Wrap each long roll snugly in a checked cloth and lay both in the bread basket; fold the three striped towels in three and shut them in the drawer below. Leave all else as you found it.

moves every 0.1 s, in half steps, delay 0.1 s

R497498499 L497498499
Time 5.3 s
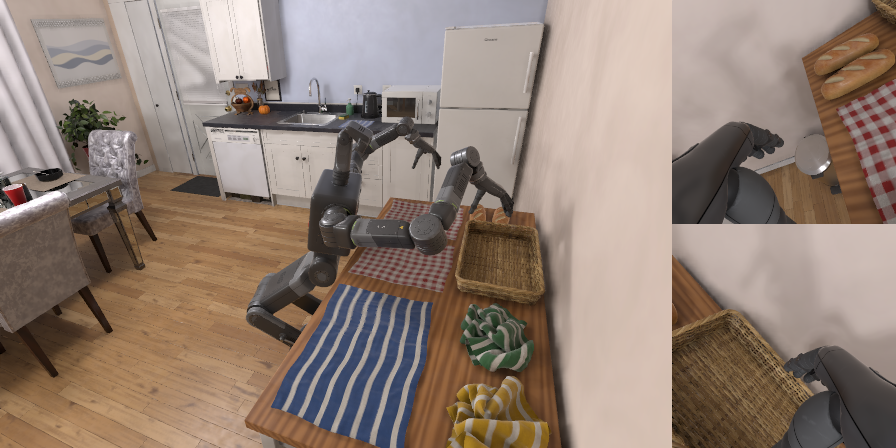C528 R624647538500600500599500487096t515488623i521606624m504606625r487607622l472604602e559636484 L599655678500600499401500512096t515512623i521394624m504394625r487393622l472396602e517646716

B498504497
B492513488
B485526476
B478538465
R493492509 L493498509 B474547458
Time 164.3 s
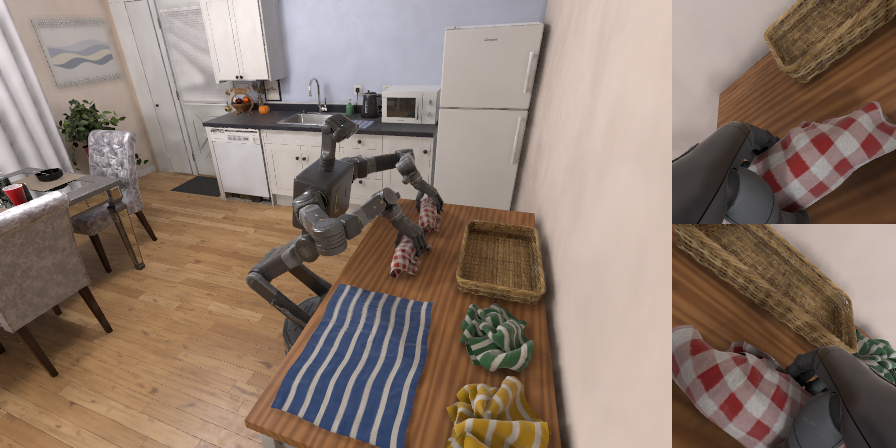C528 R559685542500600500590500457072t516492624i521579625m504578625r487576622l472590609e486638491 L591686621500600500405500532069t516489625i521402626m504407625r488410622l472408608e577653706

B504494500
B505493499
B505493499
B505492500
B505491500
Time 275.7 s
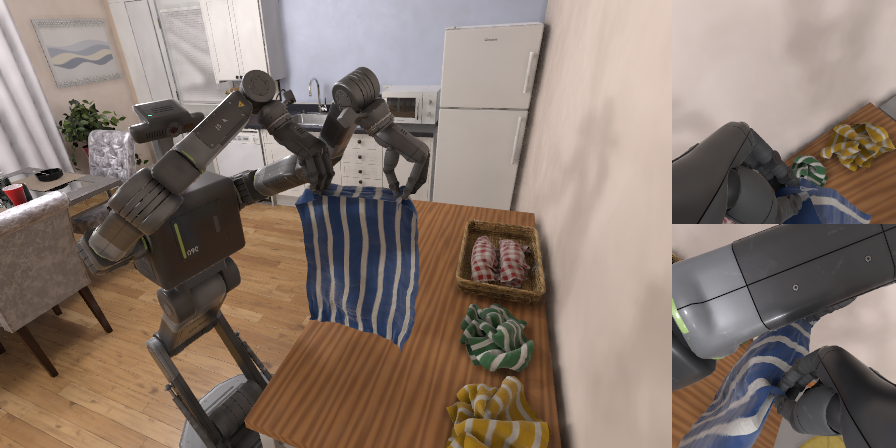C528 R482574442499600500592500462001t517554621i520570625m504570625r487564622l472566609e408562404 L531574421501600499408501538000t515472624i521456624m505457623r488453622l472451609e480576485

hold
hold
hold
hold
hold
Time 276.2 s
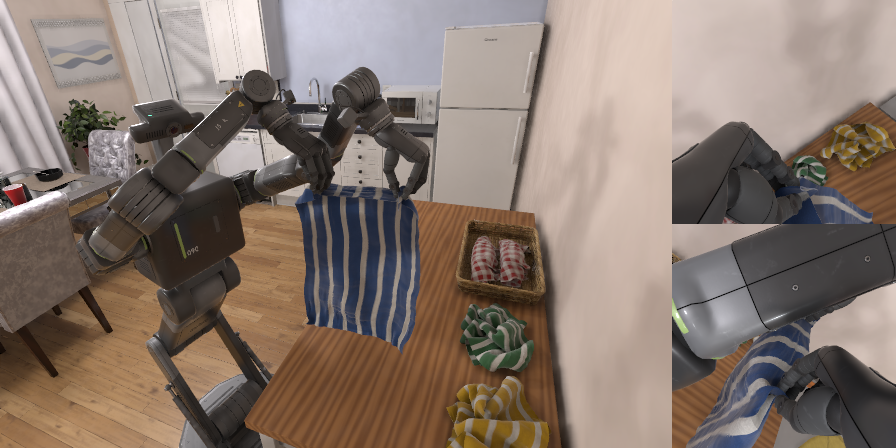C528 R482574442500600500592500462001t516554621i520570625m504570625r487564622l472566609e408562404 L531574421501600499408501538001t515472624i521456624m505457623r488453622l472451609e480576485

hold
hold
hold
hold
hold
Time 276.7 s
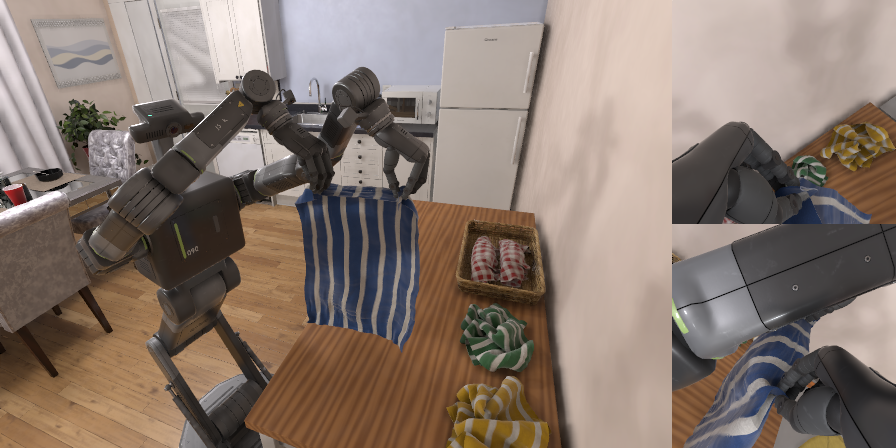C528 R482574442500600500592500462001t516554621i520570625m504570625r487564622l472566609e408562404 L531574421501600499408501538001t515472624i521456624m505457623r488453622l472451609e480576485

hold
hold
hold
hold
hold
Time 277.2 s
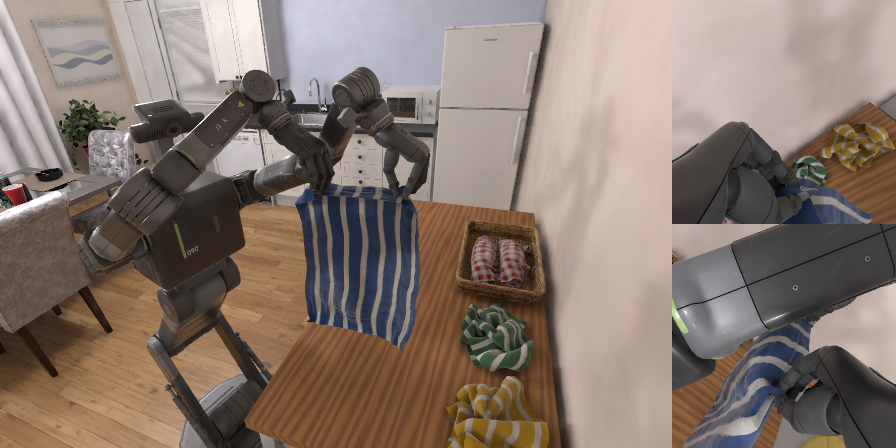C528 R482574442500600500592500462001t517554621i520570625m504570625r487564622l472566609e408562404 L531574421501600499408501538001t515472624i521456624m505457623r488453622l472451609e480576485

hold
R498516512e499500498 L502514510
R502536521e499500498 L506536519
R504556520501500502500e502510490 L508556523
R501562513 L505562513e540558533
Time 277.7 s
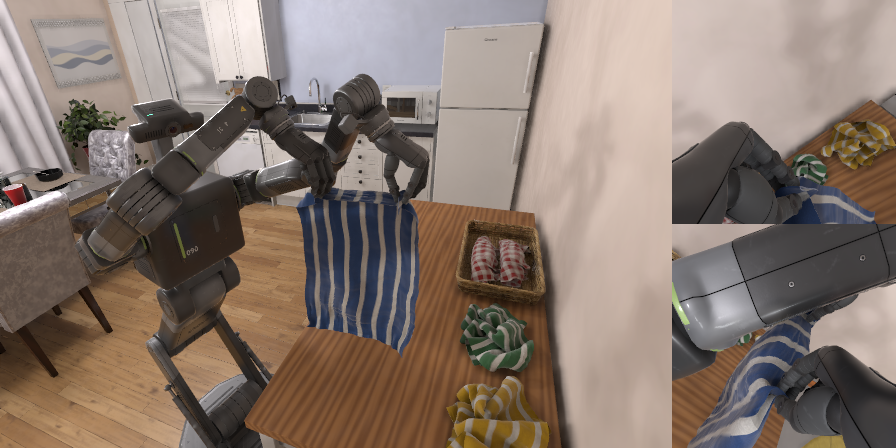C528 R483580444499600500592500462001t517554621i520570625m504570625r487564622l472566609e408563403 L532580424502600499408502538001t515472624i521456624m505457623r488453622l472451609e486583489

R492562491 L493560490e526538526
R480556467 L483556466e510524502
R469550448 L474548448
R467546438 L469546437
R467544438 L471542436
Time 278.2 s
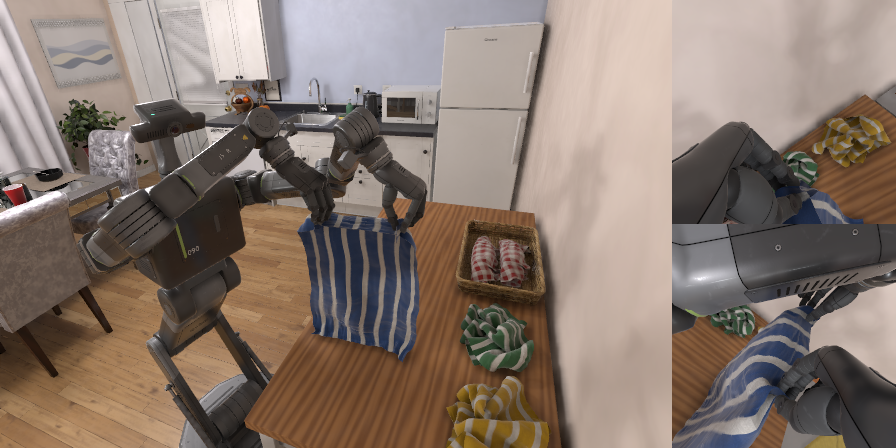C528 R480594436499600500592501462001t517554621i520570625m504570625r487564622l472566609e405571391 L528594416501600499408502538001t515472624i521456624m505457623r488453622l472451609e488591488

R470542441 L474540439
R471544443 L475542441
R471542443 L473542442
R469544443 L473544442
R469546443e456532453 L474544444
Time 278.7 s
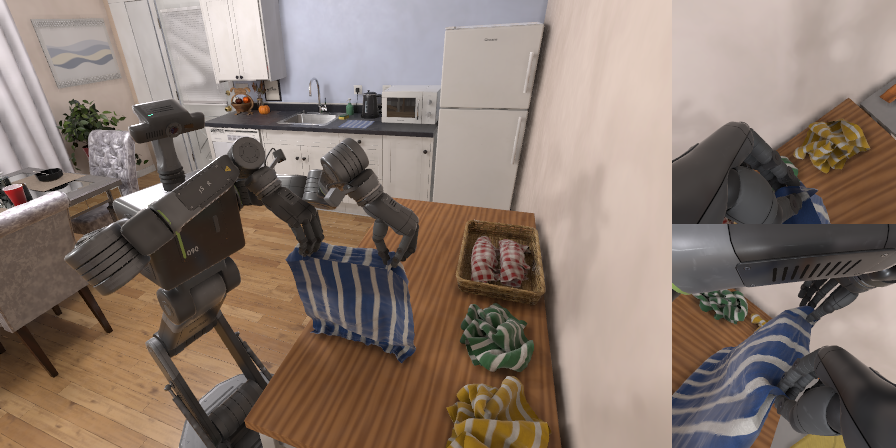C528 R474604421499600500592501462001t517554621i520570625m504570625r487564622l472566609e396579378 L522605401501600499408501538001t515472624i521456624m505457623r488453622l472451609e482595478

R470548445 L475546446
R473550446e460544458 L477546447e470500469
R475548452e465548465 L480546452e474494470
R477542457 L482540458e473494477
R481534467 L486532467e475494476
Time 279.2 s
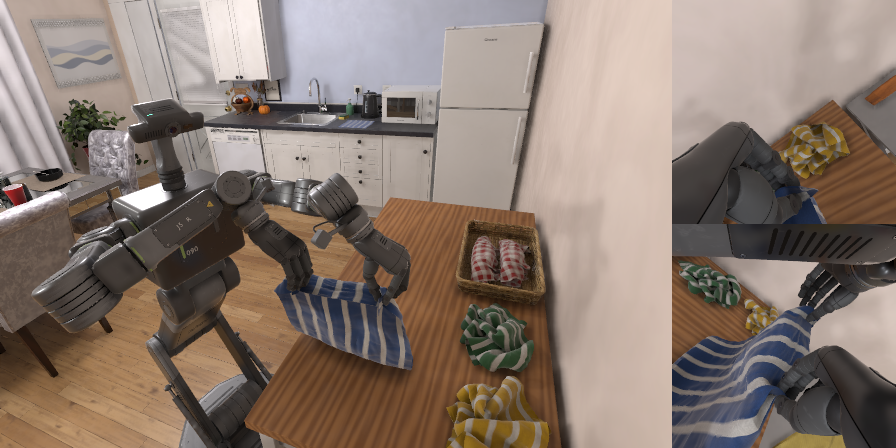C528 R468616408499600501592501462001t517554621i520570625m504570625r487564622l472566609e386589369 L517617388501600500408501538001t515472624i521456624m505457623r488453622l472451609e475595470

R485526476 L490522476e478494483
R491514489 L495510489
hold
hold
hold
